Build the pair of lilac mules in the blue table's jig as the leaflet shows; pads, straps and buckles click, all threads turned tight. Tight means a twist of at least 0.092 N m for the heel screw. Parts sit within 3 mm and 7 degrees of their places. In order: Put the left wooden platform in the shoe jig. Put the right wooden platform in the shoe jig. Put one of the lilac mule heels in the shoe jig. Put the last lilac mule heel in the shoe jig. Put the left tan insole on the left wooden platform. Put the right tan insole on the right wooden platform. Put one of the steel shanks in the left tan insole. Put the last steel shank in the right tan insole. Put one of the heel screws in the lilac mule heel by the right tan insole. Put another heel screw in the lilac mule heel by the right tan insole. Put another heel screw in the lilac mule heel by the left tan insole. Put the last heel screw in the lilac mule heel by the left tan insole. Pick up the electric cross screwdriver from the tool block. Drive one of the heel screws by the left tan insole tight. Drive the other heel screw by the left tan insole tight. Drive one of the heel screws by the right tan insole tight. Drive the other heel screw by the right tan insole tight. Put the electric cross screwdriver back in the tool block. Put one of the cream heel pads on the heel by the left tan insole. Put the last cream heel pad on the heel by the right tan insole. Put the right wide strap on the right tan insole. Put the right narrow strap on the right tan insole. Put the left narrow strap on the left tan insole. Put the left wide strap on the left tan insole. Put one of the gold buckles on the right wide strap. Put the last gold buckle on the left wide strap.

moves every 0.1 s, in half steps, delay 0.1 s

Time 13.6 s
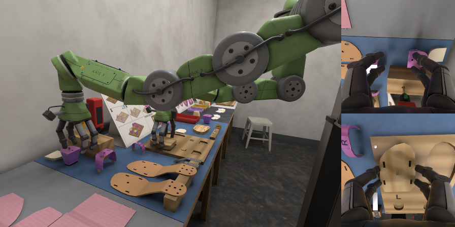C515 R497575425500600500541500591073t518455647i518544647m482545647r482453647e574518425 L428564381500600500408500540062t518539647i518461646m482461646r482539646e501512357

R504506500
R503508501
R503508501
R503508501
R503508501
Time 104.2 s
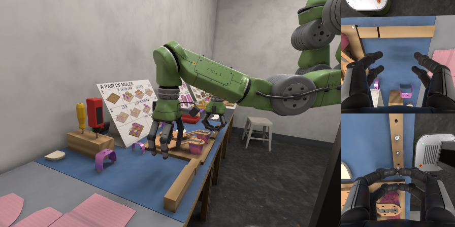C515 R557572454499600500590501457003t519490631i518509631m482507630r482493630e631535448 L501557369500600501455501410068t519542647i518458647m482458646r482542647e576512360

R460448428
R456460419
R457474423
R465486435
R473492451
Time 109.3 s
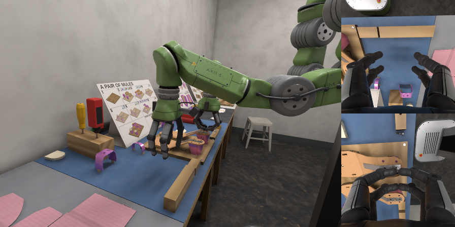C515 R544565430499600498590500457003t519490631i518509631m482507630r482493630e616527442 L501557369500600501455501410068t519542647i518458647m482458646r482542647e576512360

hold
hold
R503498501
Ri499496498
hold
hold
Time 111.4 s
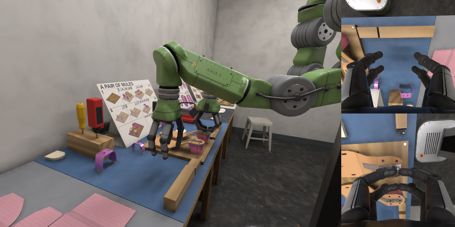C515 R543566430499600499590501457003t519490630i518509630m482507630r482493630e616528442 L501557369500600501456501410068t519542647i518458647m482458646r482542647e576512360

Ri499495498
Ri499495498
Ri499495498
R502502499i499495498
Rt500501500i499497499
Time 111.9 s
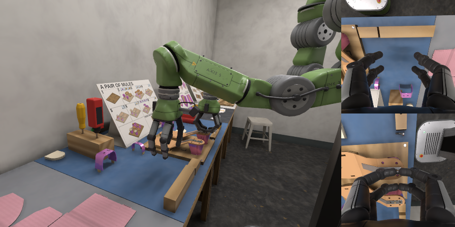C515 R544567430499600499590500457003t519490630i518509631m482507630r482493630e617528442 L501557369500600501455501410068t519542647i518458647m482458646r482542647e576512360

R502498499t500501500i500499500m500499500r500501500
Rt500499500i500501500m500501500r500499500
Rt500498500i500502500m500502500r500498500
Rt500497500i500503500m500503500r500497500
Rt500497500i500504500m500503500r500497500
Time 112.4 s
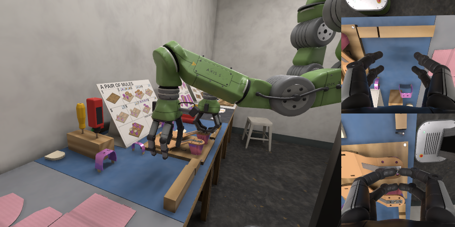C515 R544567430499600499590500457006t519489631i518510631m482508630r482492630e617528442 L501557369500600501455501410068t519542647i518458647m482458646r482542647e576512360

R504494500t500494500i500506500m500508500r500492500
R503488501t500496500
R505484506500502500500
R510484517500504500500
R519488535500510500500
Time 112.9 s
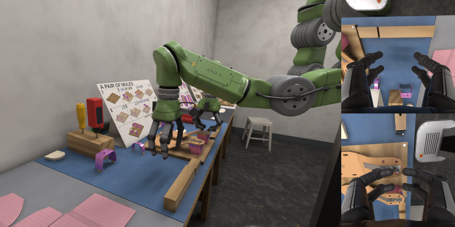C515 R544564431499600499590500456017t519483631i518516631m482516630r482484630e617527442 L501557369500600501456501410068t519542647i518458647m482458646r482542647e576512360

R530500559500520500500
R540514581500528500500
R547528595499534498500
R547534597501536497500
R543534588502534499500
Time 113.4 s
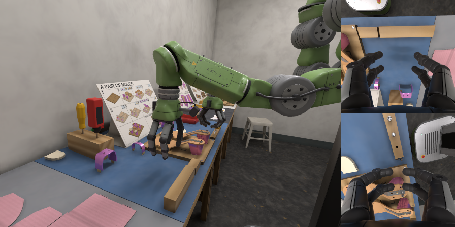C515 R553567449499600498578500437017t519483631i518517631m482516630r482484630e625530447 L501557369500600501455501410068t519542647i518458647m482458646r482542647e576512360

R535534570502528499500
R524530546502518499500
R514524526502510499500
R508512512
hold
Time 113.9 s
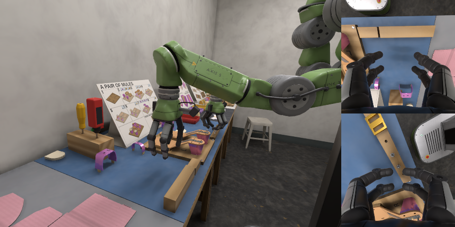C515 R559575463499600499565499424017t519483631i518517631m482516630r482484630e632534449 L501557369500600501456501410068t519542647i518458647m482458646r482542647e576512360

hold
hold
hold
R502510499502498499500
R504520498
R504520498
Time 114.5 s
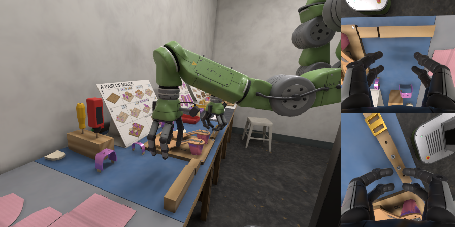C515 R559576463500600500566500425017t519483631i518517631m482516630r482484630e632535449 L501557369500600501455501410068t519542647i518458647m482458646r482542647e576512360

R503514501
R502508499
hold
hold
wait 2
R503500501t500506500i500495500m500496501r500504501
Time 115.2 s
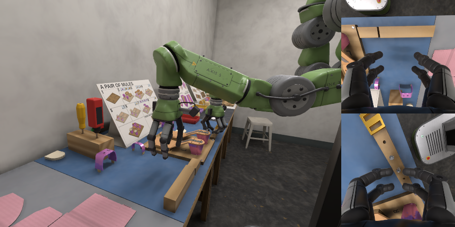C515 R559579463500600500566500425017t519483631i518517631m482516630r482484630e633536449 L501557369500600501455501410068t519542647i518458647m482458646r482542647e576512360

R502502499
R502502499i500495500m500495500r500505500
Rt500503500i500495500m500495500r500505500
Rt500503500i500495500m500495500r500505500
Rt500503500i500495500m500495500r500505500
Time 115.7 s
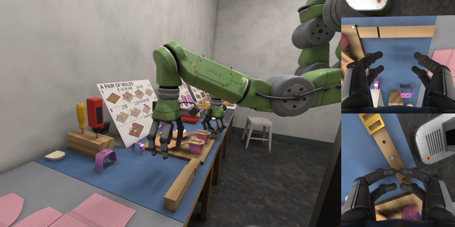C515 R559580463500600500566500425005t519490631i518510631m482511631r482489631e633536449 L501557369500600501455501410068t519542647i518458647m482458646r482542647e576512360

Rt500499500i500499500m500495500r500505500
Rt500501499i500497498m500498499r500502499
Rt500502498i500496497m500498498r500502498
Rt500503499i500495498m500497498r500503498
R502492499t500503498
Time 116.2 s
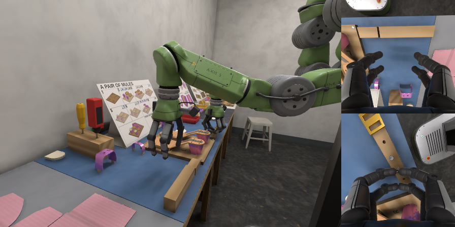C515 R559580463500600500566500425003t519490631i518509631m482507630r482493630e633536449 L501557369500600501455501410068t519542647i518458647m482458646r482542647e576512360

R502484499
R502476499i500496498
R499472498
R489472485502502499500
R475472470
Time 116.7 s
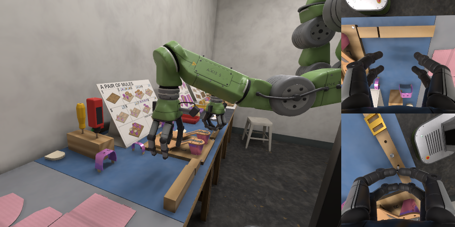C515 R559575462500600500566500425003t519490631i518509631m482506630r482494630e632535449 L501557369500600501455501410068t519542647i518458647m482458646r482542647e576512360

R457466450500500500500e457474493 Le498502501
R444458436
R440456429
R442460428
R445466435
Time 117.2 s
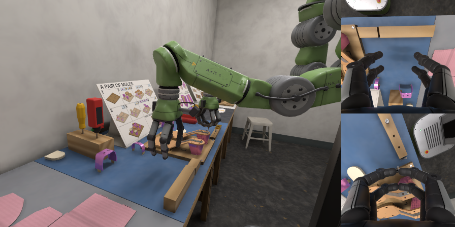C515 R546566448501600501566500424003t519490631i518509631m482506630r482494630e621528447 L501557369500600501455501410068t519542647i518458647m482458646r482542647e576513360

R452474445
R464486455
R473494466
R484504479
R493508490
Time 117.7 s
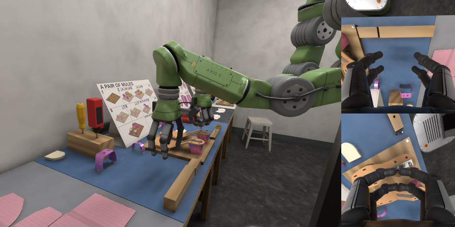C515 R535562435501600501566500424003t519490631i518509631m482506630r482494630e608524442 L501557369500600501455501410068t519542647i518458647m482458646r482542647e576513360

hold
R503500501
hold
hold
hold
hold
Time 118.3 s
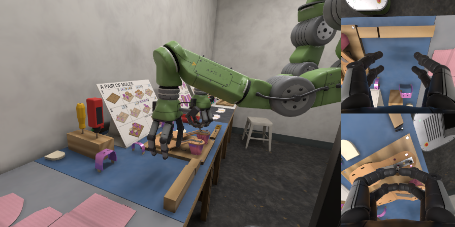C515 R535563434500600500566500424003t519490631i518509631m482506630r482494630e607524442 L501557369500600501455501410068t519542647i518458647m482458646r482542647e576513360

hold
R504500500502500499500
R504500498506500499500
R504502498508500498500
R504500498506500499500e500490496 Le498502501
hold
R504498500
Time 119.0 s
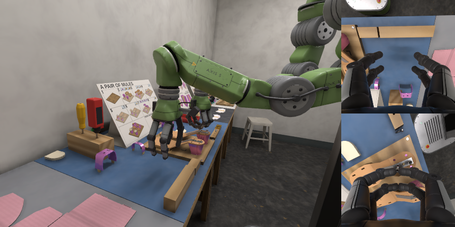C515 R535563434501600505566503425003t519490631i518509631m482506630r482494630e607523441 L501557369500600501456501410068t519542647i518458647m482458646r482542647e576513360

hold
hold
hold
R503500501502500499500
R503504501
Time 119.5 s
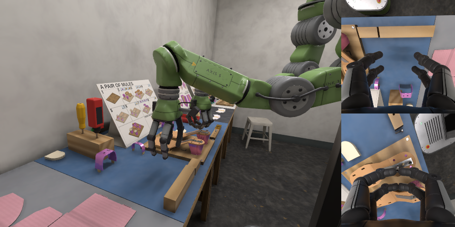C515 R535563434501600505566503425003t519490631i518509631m482506630r482494630e608523441 L501557369500600501455501410068t519542647i518458647m482458646r482542647e576513360

R503504501
R503504501
R503504501
R503504501
R503504501
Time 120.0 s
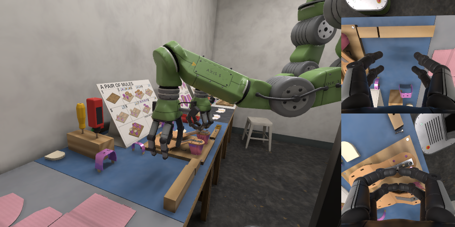C515 R535565434502600506566503425003t519490631i518509631m482506630r482494630e608523441 L501557369500600501455501410068t519542647i518458647m482458646r482542647e576513360

R503504501
R503506501
R503504501
R504506500
R504508500
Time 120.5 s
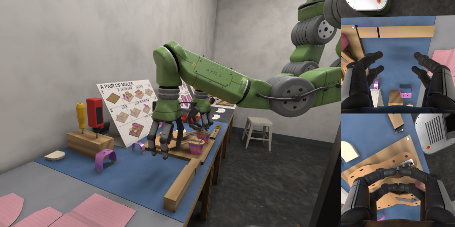C515 R535566434501600506566504425003t519490631i518509631m482506630r482494630e608524441 L501557369500600501455501410068t519542647i518458647m482458646r482542647e576513360

R503508501
R504508503
hold
hold
hold
hold
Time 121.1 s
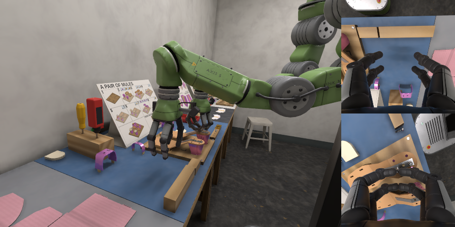C515 R535566434501600506566504425003t519490630i518509630m482506630r482494630e608524441 L501557369500600501455501410068t519542647i518458647m482458646r482542647e576513360

R505504502497508499500
R505500502497516499500
R504500505497522499500
R502502504500520500500
R504504503500506500500
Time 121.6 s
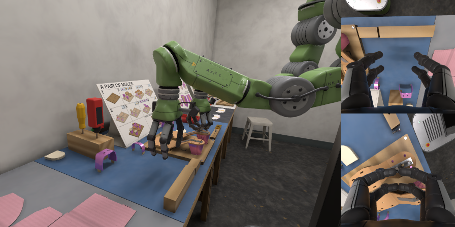C515 R535566434502600505558502419003t519490630i518509631m482506630r482494630e607524441 L501557369500600501455501410068t519542647i518458647m482458646r482542647e576513360

R506504499500488500500
R506506499500480500500
R506508499500480500500
hold
R505508502498494501500
